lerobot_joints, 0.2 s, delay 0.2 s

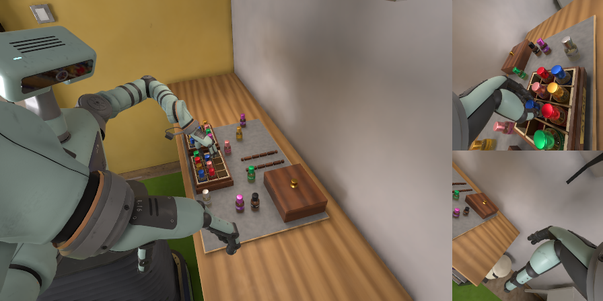R joints -36 101 101 109 150 -126 73, 336 -408 419, 0 0 -100, 100 0 0, 81, tips 13 -10 103, 18 89 104, 3 90 105. L joints 62 70 -53 135 76 -74 66, 434 135 87, 1 -1 -100, -79 61 -2, 16, tips 13 -25 105, 17 -54 106, 3 -53 106. Torso joints 184. Base. Camera 360 -557 685, 16 75 -64, 96 -27 -7
{"right_j1.pos": -36.4, "right_j2.pos": 100.9, "right_j3.pos": 100.8, "right_j4.pos": 108.6, "right_j5.pos": 150.3, "right_j6.pos": -126.3, "right_j7.pos": 73.0, "right_grip.pos": 100, "right_thumb_x.pos": 12.6, "right_thumb_y.pos": -10.3, "right_thumb_z.pos": 103.3, "right_index_x.pos": 17.8, "right_index_y.pos": 89.0, "right_index_z.pos": 104.3, "right_middle_x.pos": 3.4, "right_middle_y.pos": 89.6, "right_middle_z.pos": 105.3, "left_j1.pos": 62.1, "left_j2.pos": 70.5, "left_j3.pos": -53.2, "left_j4.pos": 135.2, "left_j5.pos": 75.8, "left_j6.pos": -74.3, "left_j7.pos": 65.6, "left_grip.pos": 19, "left_thumb_x.pos": 12.6, "left_thumb_y.pos": -25.3, "left_thumb_z.pos": 104.6, "left_index_x.pos": 17.4, "left_index_y.pos": -53.9, "left_index_z.pos": 105.5, "left_middle_x.pos": 3.1, "left_middle_y.pos": -53.3, "left_middle_z.pos": 105.7, "t1.pos": 184.4, "forward.pos": 0.0, "left.pos": 0.0, "turn_left.pos": 0.0}

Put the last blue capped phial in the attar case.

{"right_j1.pos": -36.4, "right_j2.pos": 101.0, "right_j3.pos": 100.8, "right_j4.pos": 108.6, "right_j5.pos": 150.2, "right_j6.pos": -126.2, "right_j7.pos": 73.0, "right_grip.pos": 100, "right_thumb_x.pos": 12.6, "right_thumb_y.pos": -10.3, "right_thumb_z.pos": 103.3, "right_index_x.pos": 17.8, "right_index_y.pos": 89.0, "right_index_z.pos": 104.3, "right_middle_x.pos": 3.4, "right_middle_y.pos": 89.6, "right_middle_z.pos": 105.3, "left_j1.pos": 61.9, "left_j2.pos": 70.4, "left_j3.pos": -53.2, "left_j4.pos": 135.0, "left_j5.pos": 75.5, "left_j6.pos": -74.1, "left_j7.pos": 65.4, "left_grip.pos": 26, "left_thumb_x.pos": 12.5, "left_thumb_y.pos": -22.7, "left_thumb_z.pos": 104.9, "left_index_x.pos": 17.5, "left_index_y.pos": -57.2, "left_index_z.pos": 105.8, "left_middle_x.pos": 3.0, "left_middle_y.pos": -56.6, "left_middle_z.pos": 105.9, "t1.pos": 184.4, "forward.pos": 0.0, "left.pos": -0.2, "turn_left.pos": 0.0}
